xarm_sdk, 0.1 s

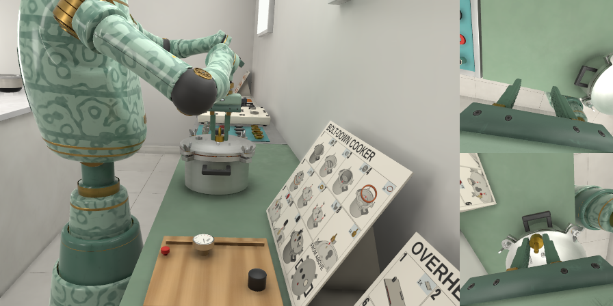R 365 -120 194, 0 0 -100, -99 10 0, 26. L 411 329 254, 0 0 -100, -13 -99 0, 60. Base. Camera 242 -1114 422, 15 95 -27, 99 -14 4
right.set_servo_cartesian([365.0, -119.5, 193.7, 179.9, 0.2, -96.0])
right.set_gripper_position(202)
left.set_servo_cartesian([411.4, 328.9, 254.0, -179.8, 0.2, -7.3])
left.set_gripper_position(465)
base.move(0.0, 0.0, 0.0)

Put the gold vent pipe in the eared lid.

right.set_servo_cartesian([370.3, -60.9, 212.7, 180.0, 0.2, -95.7])
right.set_gripper_position(0)
left.set_servo_cartesian([411.4, 329.1, 254.1, -179.9, 0.2, -7.3])
base.move(-0.2, 0.1, 0.0)
